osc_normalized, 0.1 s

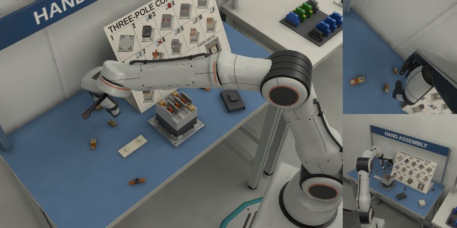R 722 36 49, -7 -18 -98, 93 -36 -1, 10, tips 24 45 154, 25 89 157, 9 62 105, -14 57 93, -30 55 85. Base. Camera 148 713 1115, 28 -55 -79, -89 -45 0

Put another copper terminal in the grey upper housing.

[0.090, -0.033, -0.003, 0.028, -0.009, -0.065, 0.86, 0.000, 0.000, 0.000, 0.000, 0.000, 0.000, 0.000, 0.000, 0.000, 0.000, 0.000, 0.000, 0.000, 0.000, 0.000, 0.000, 0.000, 0.000]
